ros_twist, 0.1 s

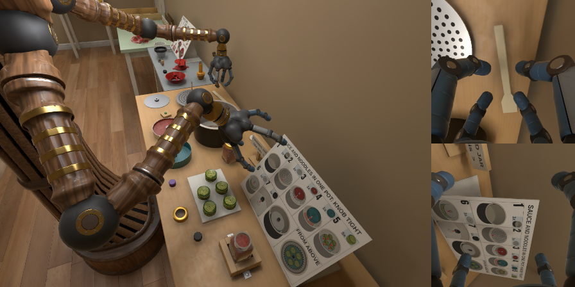R 680 -400 257, 74 -19 -64, 32 -74 59, 187, tips 0 -104 179, 103 0 179, 0 103 179, -103 0 179. L 810 314 116, 0 0 -100, 66 75 0, 59, tips 0 40 179, 39 0 179, 0 -39 179, -39 0 179. Base. Camera 307 -892 804, 27 67 -69, 94 -35 3

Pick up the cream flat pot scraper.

right_twist: {linear: {x: 0.000, y: 0.000, z: 0.000}, angular: {x: 0.00, y: 0.00, z: 0.00}}
right_gripper: {position: 0.187}
right_thumb: {thumb_x: 0.000, thumb_y: 0.000, thumb_z: 0.000}
right_index: {index_x: 0.000, index_y: 0.000, index_z: 0.000}
right_middle: {middle_x: 0.000, middle_y: 0.000, middle_z: 0.000}
right_ring: {ring_x: 0.000, ring_y: 0.000, ring_z: 0.000}
left_twist: {linear: {x: -0.011, y: 0.050, z: -0.155}, angular: {x: 0.00, y: 0.00, z: 0.00}}
left_gripper: {position: 0.060}
left_thumb: {thumb_x: 0.000, thumb_y: 0.000, thumb_z: 0.000}
left_index: {index_x: 0.000, index_y: 0.000, index_z: 0.000}
left_middle: {middle_x: 0.000, middle_y: 0.000, middle_z: 0.000}
left_ring: {ring_x: 0.000, ring_y: 0.000, ring_z: 0.000}
cmd_vel: {linear: {x: 0.000, y: 0.000}, angular: {z: 0.00}}
